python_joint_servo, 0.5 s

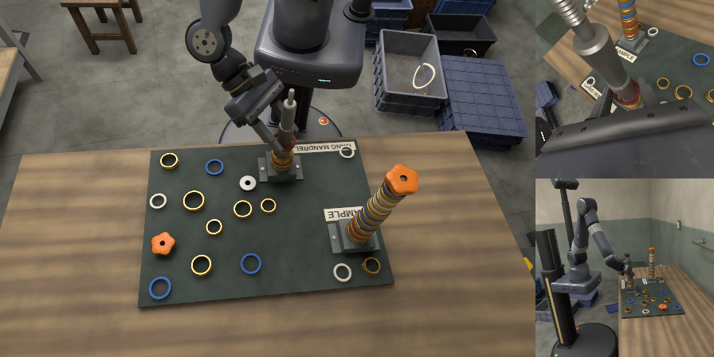R joints 24 34 113 -115 -57 -140, 437 15 142, 32 69 -65, 91 -41 1, 47. Torso joints 510. Base. Camera 820 31 674, -47 -5 -88, -18 98 4
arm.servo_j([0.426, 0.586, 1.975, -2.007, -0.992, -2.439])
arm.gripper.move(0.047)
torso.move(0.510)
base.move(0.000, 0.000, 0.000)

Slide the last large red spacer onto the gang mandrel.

arm.servo_j([0.425, 0.678, 1.979, -1.947, -0.952, -2.545])
arm.gripper.move(0.035)
